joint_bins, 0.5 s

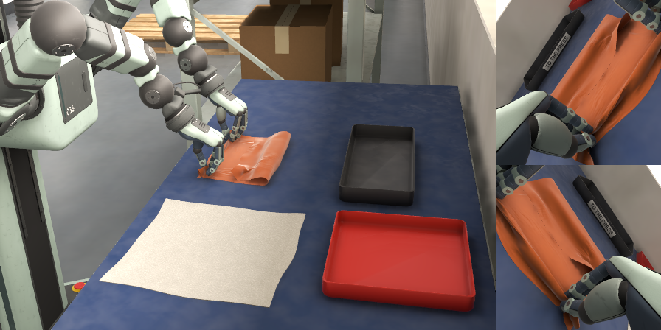R joints 133 22 54 124 54 14 1, 469 -84 13, 0 0 -100, 99 12 0, 0, tips 13 28 105, 18 37 104, 5 36 104, -10 38 102. L joints 148 7 32 125 27 10 3, 473 81 13, 0 -1 -100, -99 17 -1, 0, tips 12 -29 105, 18 -40 105, 2 -39 105, -11 -38 102. Torso joints 571. Base. Camera 858 -1255 606, -23 87 -43, 97 23 -4

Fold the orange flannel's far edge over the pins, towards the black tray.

145 132 133 103 129 94 106 0 128 128 128 128 128 128 128 128 128 128 128 128 143 133 130 102 128 89 114 0 128 128 128 128 128 128 128 128 128 128 128 128 128 128 128 128
